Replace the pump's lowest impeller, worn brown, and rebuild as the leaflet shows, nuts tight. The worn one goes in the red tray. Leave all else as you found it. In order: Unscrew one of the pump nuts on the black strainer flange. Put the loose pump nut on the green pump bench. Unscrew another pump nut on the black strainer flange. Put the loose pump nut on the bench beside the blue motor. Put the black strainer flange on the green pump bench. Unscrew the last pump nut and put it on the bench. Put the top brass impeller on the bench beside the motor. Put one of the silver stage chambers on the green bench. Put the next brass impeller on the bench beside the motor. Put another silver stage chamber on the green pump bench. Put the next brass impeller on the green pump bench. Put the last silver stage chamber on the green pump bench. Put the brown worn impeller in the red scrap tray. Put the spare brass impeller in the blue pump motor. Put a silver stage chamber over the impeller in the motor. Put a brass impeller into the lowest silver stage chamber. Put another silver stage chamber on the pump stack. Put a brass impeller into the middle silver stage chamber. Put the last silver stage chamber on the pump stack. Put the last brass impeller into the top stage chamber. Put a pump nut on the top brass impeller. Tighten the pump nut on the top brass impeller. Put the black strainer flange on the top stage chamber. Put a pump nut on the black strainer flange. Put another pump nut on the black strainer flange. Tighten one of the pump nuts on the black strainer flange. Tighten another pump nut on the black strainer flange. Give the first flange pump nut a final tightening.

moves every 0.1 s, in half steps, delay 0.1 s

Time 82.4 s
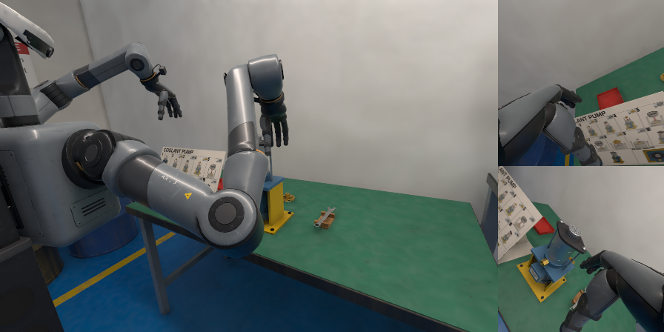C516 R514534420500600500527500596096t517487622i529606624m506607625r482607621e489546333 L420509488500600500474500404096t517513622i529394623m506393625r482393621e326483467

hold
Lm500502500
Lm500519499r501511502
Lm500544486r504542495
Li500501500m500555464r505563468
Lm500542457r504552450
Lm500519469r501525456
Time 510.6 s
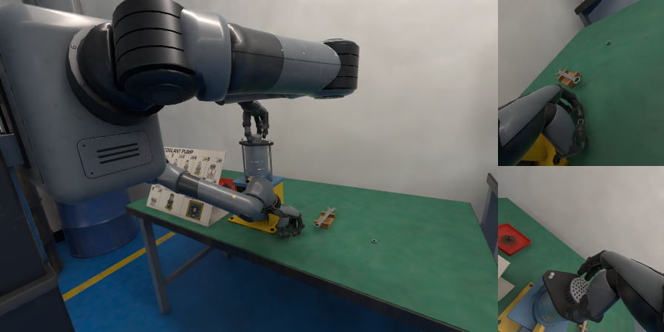C516 R503531461500600500558500581062t517507624i527586625m506586624r487540567e537489363 L526614424500600500415500447001t517468607i525444608m506455563r486458557e419544427

R568484455499494502500 L500500500
R587500446501494503500 L500482500
R591512443500494500500 L501460498
R589516442500494500500 L505434491
R586516445500494500500 L509416485
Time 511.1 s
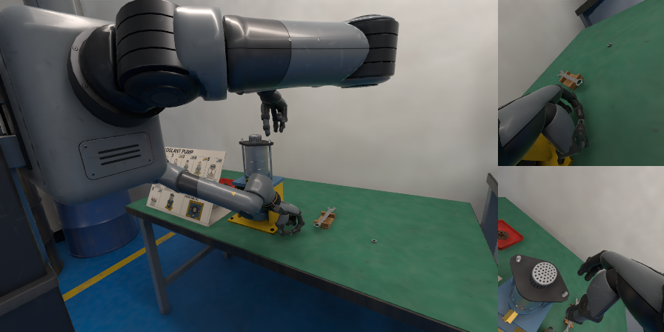C516 R521527450500600500554500584063t517507624i527586625m506586624r487540567e544487345 L526611424500600500415500447001t517467607i525444608m506455563r486458557e417545429

R587516443500494500500e505484416 L513404480e515480514
R588516441499494502500 L513398482499496502500e518478513
R589518442499494502500 L509396489499494502500e519480511
R588520444500494500500 L502394497500492500500t502492496i499506497e517482510
R585524446500494500500 L497392505500490500500e516480512
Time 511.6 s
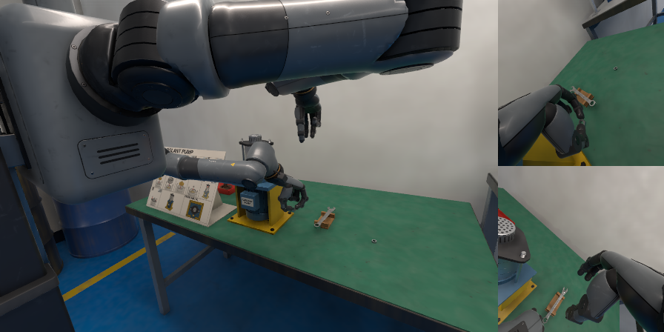C516 R545532435500600500549500587063t517507624i527586625m506586624r487540567e545483323 L529585420500600500416500445001t517468608i525445608m506455563r486458557e420540432

R585532446500494500500 L492394509499490502500e518478513
R583540448500494500500 L490394513501490503500e519466526
R581548449500494500500 L487396518502488501500e518444546
R574556452500494500500 L483396525500488500500e512426564
R569564456500494500500 L476398532499488502500e507430558
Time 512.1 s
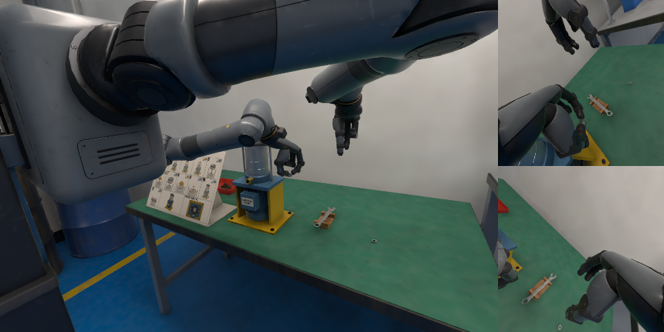C516 R568541420500600500543500590063t517507624i527586625m506586624r487540567e543481310 L527556423500600500422501437001t517468608i525445608m506455563r486458557e425532439

R562574460500492500500 L469404539499488502500e499452539
R554582465500492500500 L465410546500486500500e492468528
R547590470501492498500 L458420554500486500500e484478526
R538596476501492498500 L451428561499486502500e478480529
R530600481498494499500 L444440572499486502500
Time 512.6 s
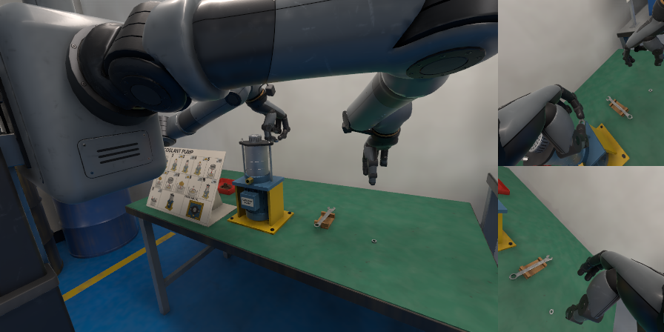C516 R585562410500600500536500593063t517507624i527586625m506586624r487540567e543486309 L518531434501600500430501429001t517468608i525444608m506455563r486458557e423520450

R524598487498494499500 L441452577500486500500
R515598491500494500500 L436464581502486501500
R509592494501494498500 L435474582501488503500
R504572498501496498500 L435486582499488502500
R503550499 L438498579500488500500
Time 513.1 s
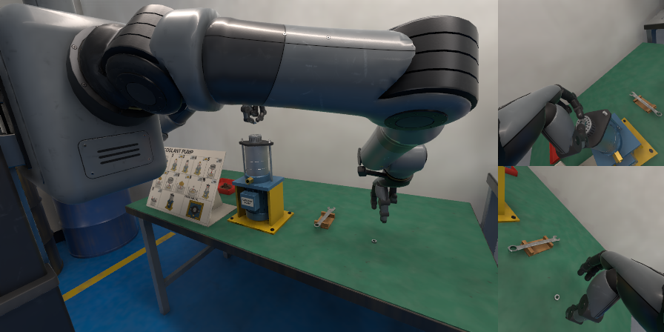C516 R591589406500600500530500595063t517507624i527586625m506586624r487540567e543500316 L501519455500600500439500420001t517468608i525444608m506455563r486458557e411518458

R502524501 L447528564502488501500
R498508499500500500500 L463558545502490501500e442520502
L481560523500492500500
L492546509
L499526502t503492496i500505498
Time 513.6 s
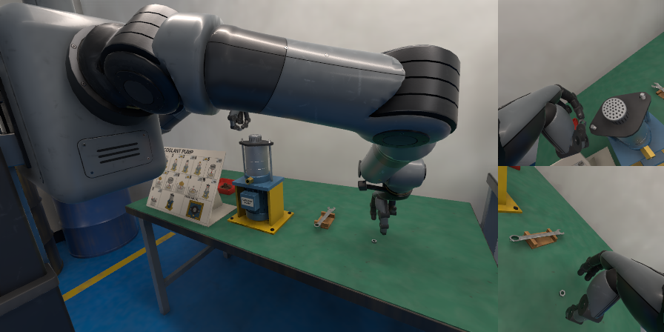C516 R591596406500600500529500596063t517507624i527586625m506586624r487540567e543504318 L489528470500600500448500415001t517468608i525444608m506455563r486458557e396522459

hold
R500498500
hold
hold
hold
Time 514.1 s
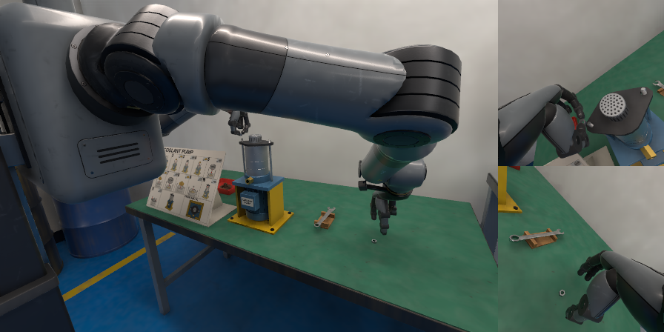C516 R591596406500600500529500596063t517507624i527586625m506586624r487540567e543504318 L489531470500600500448500415001t518467607i525444609m506455563r486458557e395524459

hold
hold
hold
L499500497500498500500
hold
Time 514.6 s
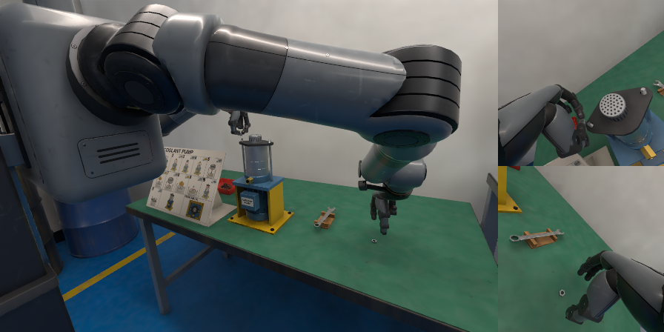C516 R591596406500600500529500596063t517507624i527586625m506586624r487540567e543504318 L489531470500600500448500415001t518467607i525444609m506455563r486458557e395524459

hold
hold
Ri500501500m500499500
Rt500496500i500506500m500489498
Rt500488500i501512500m500468480
Rt500483499i501513500m500462462
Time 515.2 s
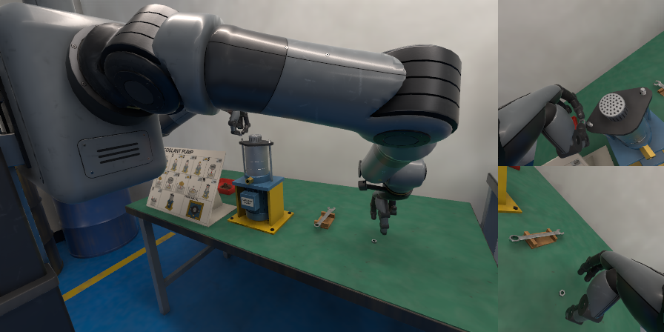C516 R591596406500600500529500596063t517505624i527590625m506579623r487540567e543504318 L489531469500600500449500414001t518467607i525444609m506455563r486458557e395524459

Rt500484498i501513499m500472459
hold
hold
Rm500499494
hold
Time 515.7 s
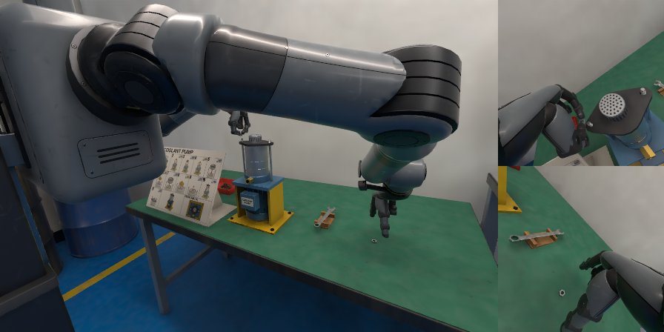C516 R591596406500600500529500596070t516487622i529604624m506544579r487540567e543504318 L489531469500600500449500414001t518467607i525444609m506455563r486458557e395524459

Rm500500497
L500502500t501491496i499508495
L503506499
L506508499t501489495i499510494
L507508497
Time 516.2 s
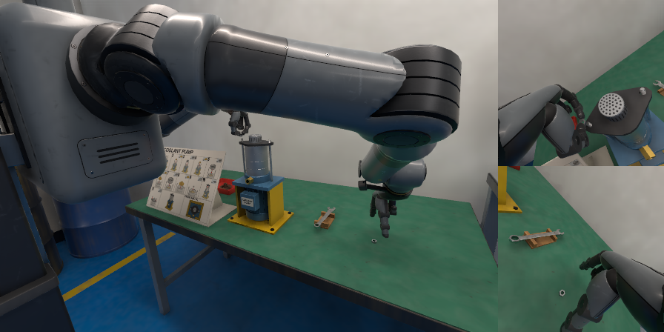C516 R591596406500600500529500596070t516487622i529604624m506544575r487540567e543504318 L490532469500600500449500414001t518467607i525444609m506455563r486458557e395524459

L505508496
L502508497
L500508500
L500508500
L500508500
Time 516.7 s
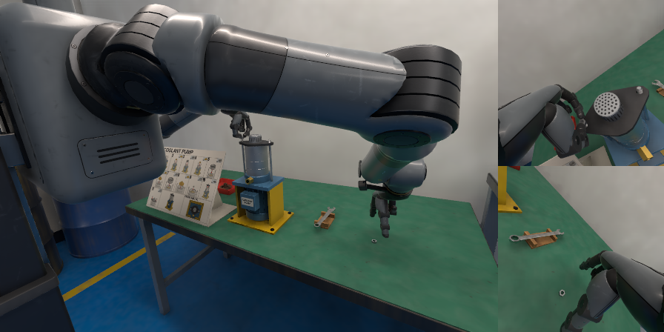C516 R591596406500600500529500596070t516487622i529604624m506544575r487540567e543504318 L490534469500600500449500414001t517467607i525444609m506455563r486458557e396525458

L500508500
L500506500
L500506500
L500510500
L500500500
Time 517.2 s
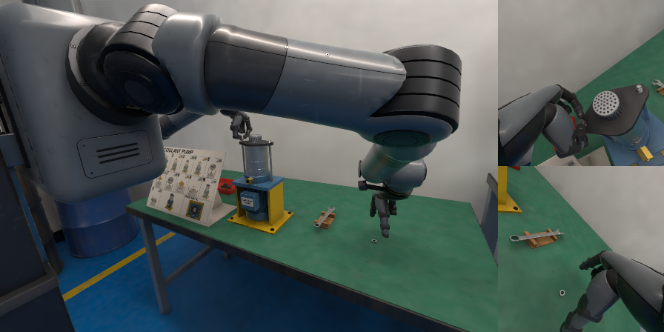C516 R591596406500600500529500596070t516487622i529604624m506544575r487540567e543504318 L491535469501600500449500414001t517467607i525444609m506455563r486458557e395525458

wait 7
L500498500
L500496500
hold
L502496501
L501496503
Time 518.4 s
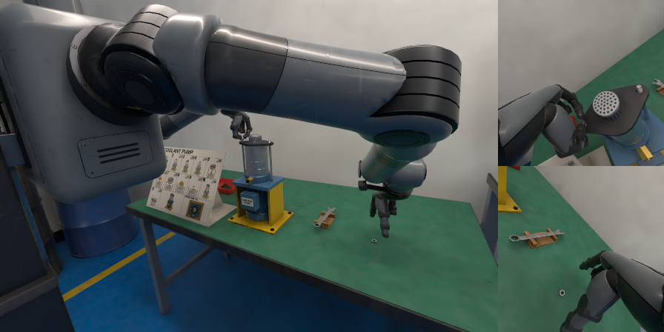C516 R591596406500600500529500596070t516487622i529604624m506544575r487540567e543504318 L491535469500600500449500414001t517467608i525444609m506455563r486458557e395525458

hold
hold
hold
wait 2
L500502500
L499504497
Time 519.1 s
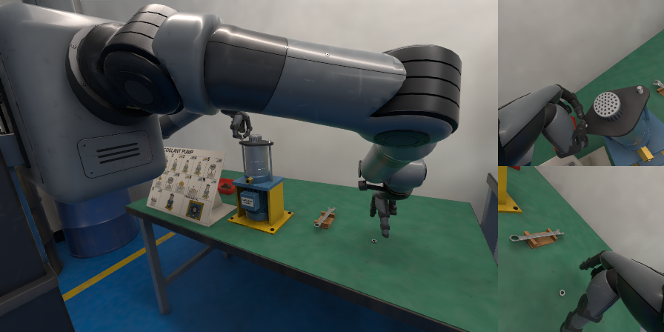C516 R591596406500600500529500596070t516487622i529604624m506544575r487540567e543504318 L491535469500600500449500414001t517467608i525444609m506455563r486458557e396525458

hold
hold
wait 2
R500502500t501508502i500499501 L497502501t503490496i499509495
R500506500t500514502i499493501 Lt501496498i499504498
R500506500t500516499i499488501 L497504501t500501500i500499500
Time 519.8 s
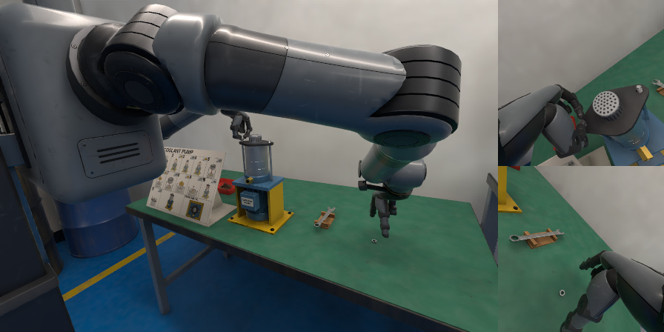C516 R591596406500600500529500596069t517488622i529604624m506544575r487540567e543504318 L491535469500600500449500414001t517467608i525444609m506455563r486458557e395525458

R500506500t500513495i499488498 Lt501498499i500502499m500501511r500502510
R500506500t500511489i499490495 L498502499500502500500t501494498i500505497m500501510r500502509
R500506500t500512486i499490488 L498502499500504500500m500500506r500501505
R500506500t500511489i499489486 Lm500499498r500499498
R500506500t500510494i499490489 L500502500500502500500t501494498i499507497m500500497r500500497
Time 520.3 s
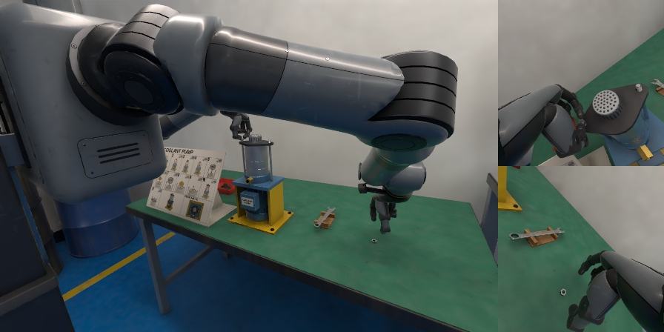C516 R591598406500600500529500596036t517511614i527585620m506544575r487540567e542505319 L490536469500600500448500415000t517467608i525443609m506456573r487460565e395526458

R500506500t500509498i499490495 L500502500500504500500i499507496m500500497r500500497
R500506500t500511500i499490499 L500502500500510500500t501493497i499508496m500500497r500500497
R500508500t500507500i499492500 L500502500500540500500
R499506502t500499499i500499499m500500499 L502502501499570502500t502491496i500509495m500500497r500499497
R497506501t500494500i500498500 L501502503500584500500
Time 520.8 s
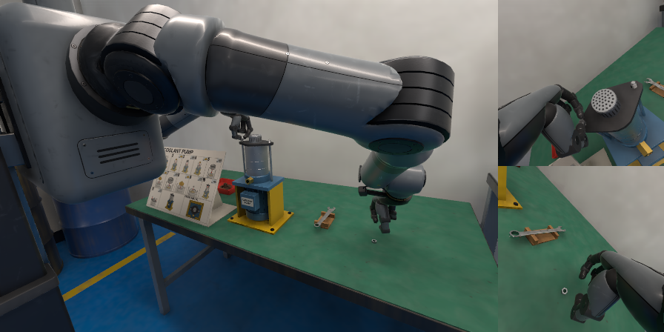C516 R591600406500600500530500596013t517527608i526568609m506544575r487540567e542506319 L491536469500600500436500423000t516466608i525444609m506456568r487459560e392525458

R500506500t500498500i499496500 L501502503500590500500m500500497r500499498
R500508500t500502500 L502502501500590500500
R500506500t501504500m500500501 L503502502500582500500
R500506500t500505500 L501502503499554497500
R502508501t500502499i500497499m500501500 L501502503
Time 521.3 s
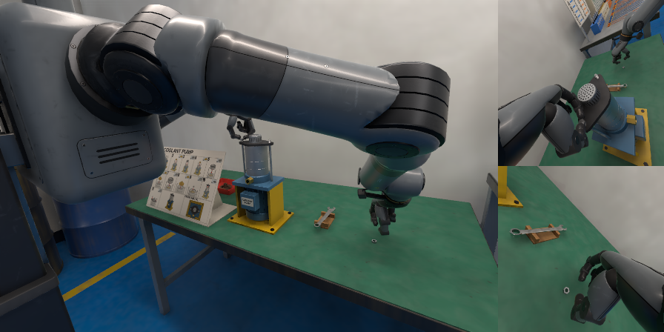C516 R591602406500600500529500596012t517525608i525564609m506544575r487540567e542507320 L491536469499600500400499492000t517467608i525444609m506456564r487458557e384520461

R500508500t500501500i500500499m500501500 L501502503500504500500
R500508500t500499500i500499500m500500499
R499508502t500501501i500501501m500499500
R499506502t500501500i500501501
R500506500 Lm500499499r500499499
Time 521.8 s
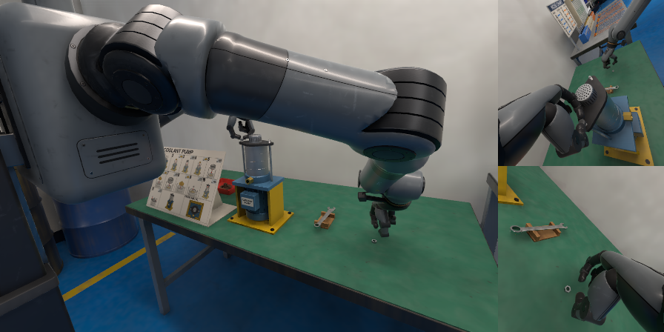C516 R591604406500600500529500596009t517528608i525563609m506544575r487540567e542509321 L491536469500600500400500501000t517467608i525444610m506456564r487458557e384520462

R502508501
R502508501
R500506500
R499506502
R499508502
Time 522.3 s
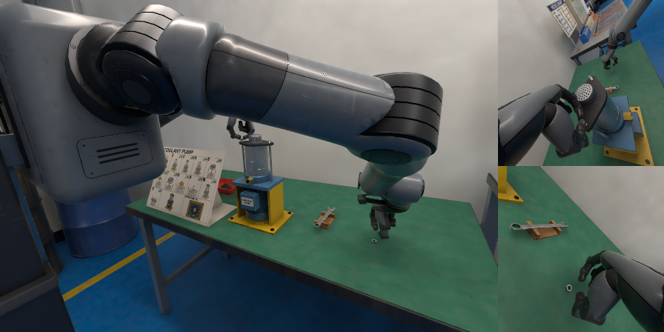C516 R591606406500600500530500596008t517529608i525564609m506543575r487540567e541510321 L491536469500600500400500501001t517467608i525444610m506455563r486457556e384520462

R500508500
R502506501
R502504501
hold
hold
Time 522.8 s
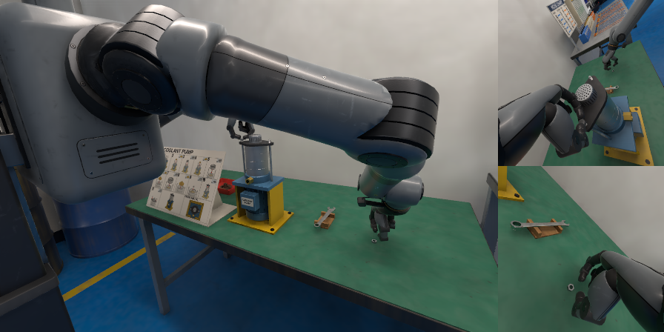C516 R591607406500600500530500596008t517529608i525564609m506543575r487540567e541511322 L491536469500600500400500501001t517467608i525444610m506455563r486457556e384520462

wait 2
R499502502
R498506503
R497510505
R499512506
R497512505500498500500
R497510505
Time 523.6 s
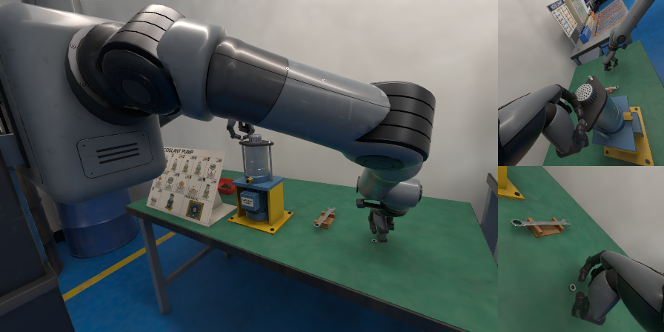C516 R590609407500600500530500596008t517529608i525564609m506543575r487540567e541512323 L491536469500600500400500501001t517467608i525444610m506455563r486457556e384520462

R500510504
R499510506
R497510505
R498512503
R499512502
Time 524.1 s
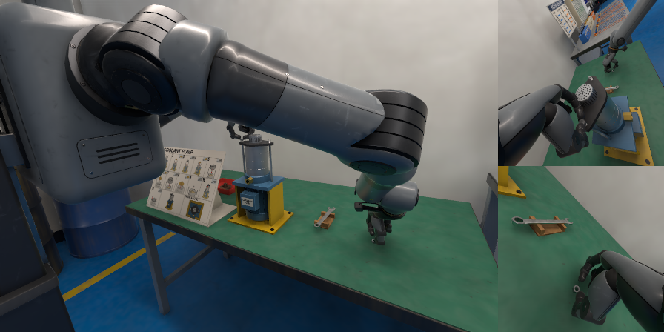C516 R590612408500600500529500596008t517529608i525564609m506543575r487540567e540514325 L491536469500600500400500501001t517467608i525444610m506455563r486457556e384520462

R499510502
R501510503
R501510503
R500508500
R500506500
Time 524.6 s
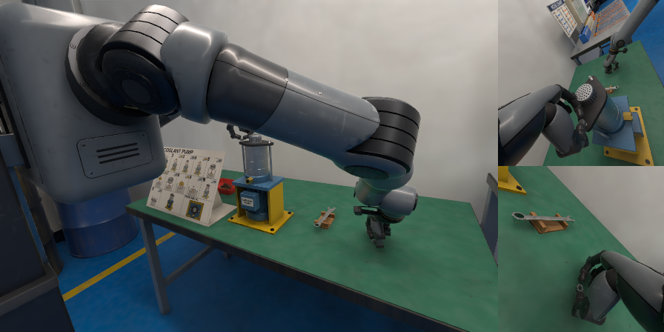C516 R589615408500600500529500596008t517529608i525564609m506543575r487540567e539516327 L491536469500600500400500501001t517467608i525444610m506455563r486457556e384520462

R500506500
R500508500
R500500500 L502500501500500500500
R500500500
hold
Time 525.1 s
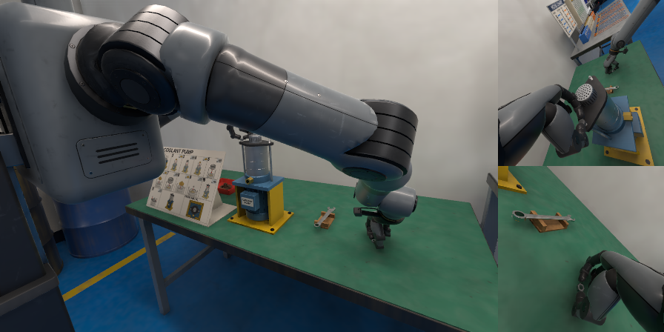C516 R589615408500600500529500596008t517529607i525563609m506543575r487540567e539517327 L491536469500600500400500501001t517467608i525444610m506455563r486457556e384520462

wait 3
Rt500502500i500498500
Rt500505500i500495500
R500502500500498500500
Ri500495500
R500504500t500502500i500495500
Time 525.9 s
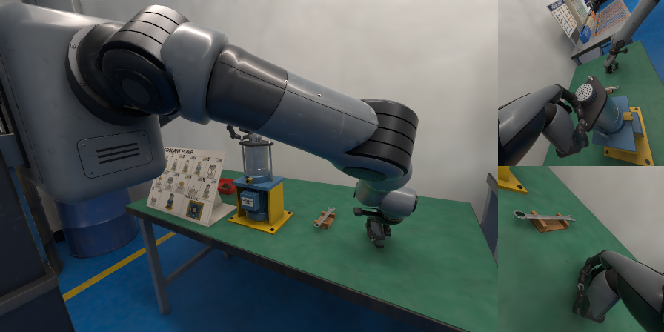C516 R589615408500600500528500596002t517533608i525559609m506543575r487540567e539517327 L491536469500600500400500501001t517467608i525444610m506455563r486457556e384520462

Rt500499499i500498499
Rt501502498i500497497m500500497r500500498
Rt501506497i500495496r500500497
Rm500500497
Rt501507498i500494498m500500497r500500497 Lt501493497i500507496
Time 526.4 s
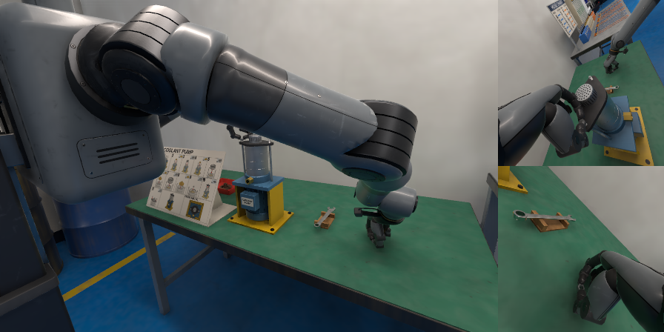C516 R589615408500600500528500596001t517533606i525557608m506543572r487540564e539517327 L491536469500600500400500501001t517467608i525444610m506455563r486457556e384520462

Rm500500497r500500497 L499502502t500497499i500503498
Ri499493497m500500497 L497502501500496500500t500501500i500499500
Rm500500497r500500497 L496502502499456502500t500502500i500499500
L494502501499412502500t500503500i500498500
Rm500500497r500501497 L496500500500390500500t500503500i500498500
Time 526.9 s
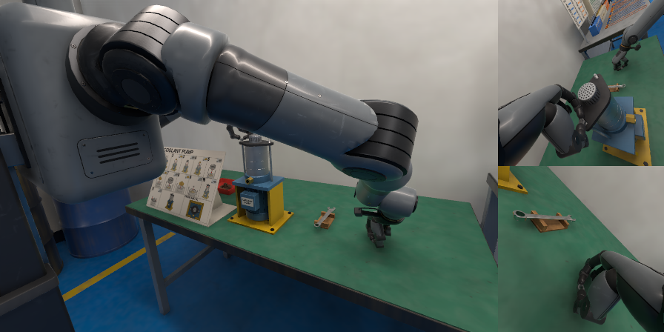C516 R590615408500600500528500596001t517533607i525557608m506544568r487540560e539517327 L491536469500600499402499478003t517468608i525442610m506455563r486457556e383521461

L497500498501384498500i500498499
L497500498503384499500
Rm500501498r500501498 L498500496502386501500
L501500494502404501500t500499500i500498500m500501502r500501502e577486493
L504498493502426501500i500499500m500501506r500502506e543406541
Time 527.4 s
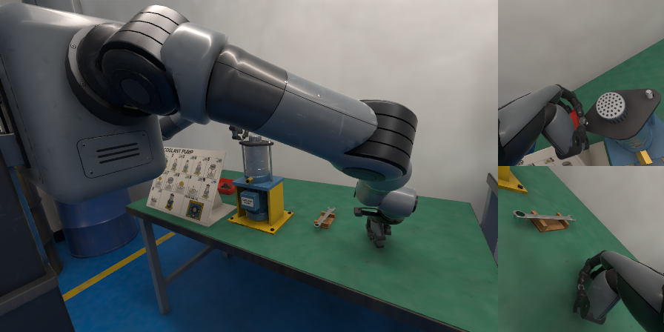C516 R590615408500600500528500596001t517533607i525557608m506544564r487542557e539517327 L489536468501600499471499404006t517470608i525439609m506455563r486457556e397526457

L501498498499436502500m500502507r500502506e522348563
L496498502499432502500t500495500m500500510r500502508e531336545
L500498500497416501500e554340515
Re499500502 L501496498498408499500i500501500m500499504e566360491
L501494498500440500500t501500500e541412487
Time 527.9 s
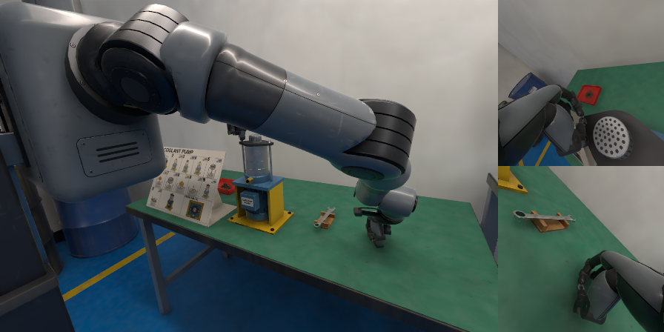C516 R589615408500600500528500596001t517533607i525557608m506545564r486542556e539517327 L489536468500600500540500408002t517465608i525438609m506456575r487460566e409491466

Lt501500499i500503499m500500499e517458492
Lt501498498i500505498m500500497r500499498
L499500502498504499500t500499500i500502500m500501500r500499500e497488501
Lt500501501i500502501m500500501r500500501e497490501
Lt500499499i500502499m500500501r500500501
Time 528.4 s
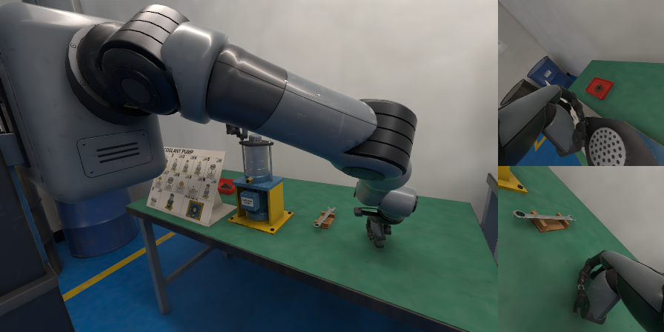C516 R590615408500600500528500596001t517533607i525557608m506545564r486542556e539517327 L489536468501600500554499416000t517465607i525441609m506457574r487459566e414478465

Lt501496498i500504497m500500497r500500497
Lt501493497i500506496r500500497
Lt501496498i500504497m500500497r500500497
Lt501495498i500505497m500500497r500500497
L503500499m500500497
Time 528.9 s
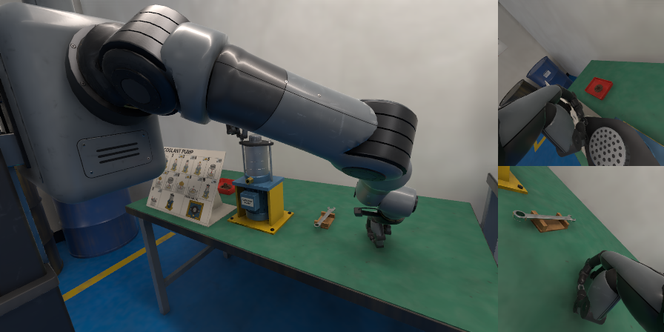C516 R590615408500600500528500596001t517533607i525557608m506545564r486542556e539517327 L489536468501600500554499416000t518465607i525441609m506456571r487460563e414477465

Lm500500497r500500497
Lt501495498i500506497m500500497r500500497
Lt501494497i500507496m500500497
Lt501493497m500500497r500499497
Li499508496m500500497
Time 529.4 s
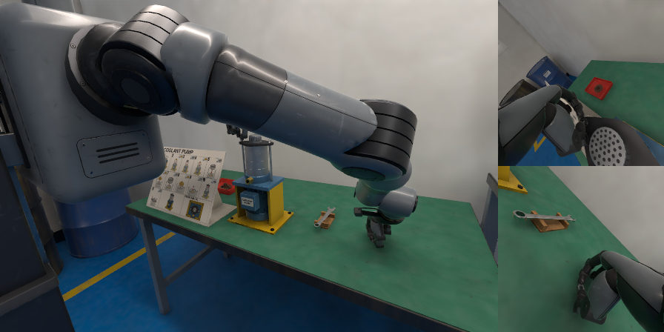C516 R589615408500600500528500596001t517533607i525557608m506545564r486542556e539517327 L489536468501600500554499416000t517465607i525441609m506456566r487459559e414477465

L503500502502524501500m500499498e486482503
L502502504502568501500r500499499
L501502506500598500500e424478521
L501502506500610500500
L501502506500614500500e399490516
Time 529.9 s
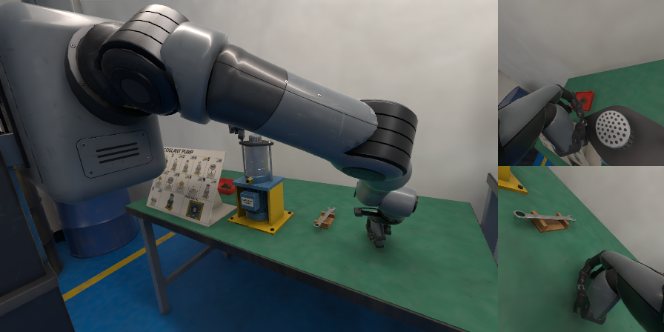C516 R589615408500600500528500596001t517533607i525557608m506545564r486542556e539517327 L490536468500600500503500400000t516465607i525442609m506455564r486458557e405473467

L504502505500616500500
L505502503500616500500e408490500
L505502503500614500500
L505502503500604500500
L506502501501588498500
